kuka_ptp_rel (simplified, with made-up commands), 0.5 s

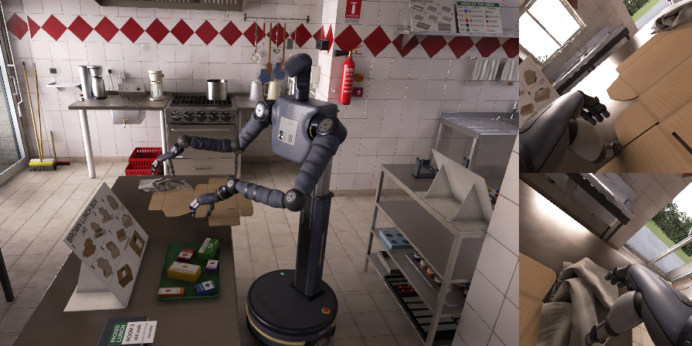R joints 4 40 14 89 22 -64 24, 513 -570 951, 7 -5 -100, 83 -56 8, 94, tips 15 -8 124, 21 101 125, 4 101 125, -12 102 122, -27 97 106. L joints 40 11 -77 87 -1 -49 55, 517 -124 904, 25 -17 -95, -79 53 -30, 44, tips 18 -16 124, 21 -75 125, 4 -76 125, -12 -76 122, -27 -78 109. Torso joints 830. Base. Camera 1192 1248 1740, -55 -74 -38, -81 58 3

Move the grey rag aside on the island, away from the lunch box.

R: PTP_REL {A1 3.87, A2 -1.26, A3 -3.25, A4 -9.48, A5 0.86, A6 2.98, A7 -2.51}
R: GRIP(87.6)
R: SET_thumb({thumb_x -0.1, thumb_y 3.4, thumb_z 0.5})
R: SET_index({index_x 0.1, index_y -1.6, index_z 0.5})
R: SET_middle({middle_x 0.0, middle_y -1.1, middle_z 0.0})
R: SET_ring({ring_x 0.0, ring_y -3.7, ring_z 0.0})
R: SET_little({little_x 0.4, little_y -2.1, little_z 1.5})
L: PTP_REL {A1 -0.01, A2 -0.03, A3 0.00, A4 -0.08, A5 -0.02, A6 0.05, A7 0.00}
L: GRIP(42.9)
L: SET_thumb({thumb_x -3.8, thumb_y -2.5, thumb_z 0.0})
